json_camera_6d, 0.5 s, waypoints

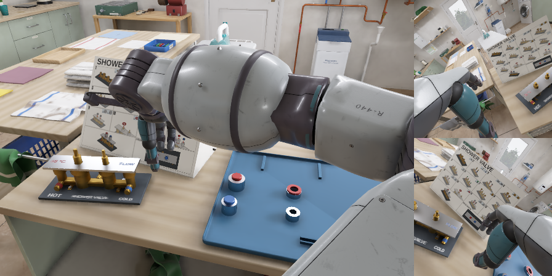R -111 35 733, 1 86 52, 17 -51 84, 64, tips 22 16 153, 34 100 155, 9 101 155. L -560 -127 677, 1 86 51, -22 50 -84, 119, tips 21 14 152, 30 -130 154, 6 -130 154. Camera 547, -1 -86 -51
{"right": {"position": [-0.111, 0.035, 0.733], "rotation": [-0.986, -0.080, 0.149, 0.169, -0.509, 0.844], "gripper": 0.064, "thumb": [0.022, 0.016, 0.153], "index": [0.034, 0.100, 0.155], "middle": [0.009, 0.101, 0.155]}, "left": {"position": [-0.560, -0.127, 0.677], "rotation": [0.976, 0.103, -0.193, -0.218, 0.503, -0.836], "gripper": 0.119, "thumb": [0.021, 0.014, 0.152], "index": [0.030, -0.130, 0.154], "middle": [0.006, -0.130, 0.154]}}

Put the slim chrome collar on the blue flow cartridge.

{"right": {"position": [0.083, 0.081, 0.706], "rotation": [-0.968, -0.124, 0.218, 0.250, -0.497, 0.831], "gripper": 0.065, "thumb": [0.022, 0.016, 0.153], "index": [0.034, 0.100, 0.155], "middle": [0.009, 0.100, 0.155]}, "left": {"position": [-0.560, -0.127, 0.677], "rotation": [0.976, 0.104, -0.192, -0.218, 0.503, -0.837], "gripper": 0.119, "thumb": [0.021, 0.014, 0.152], "index": [0.030, -0.130, 0.154], "middle": [0.006, -0.130, 0.154]}}
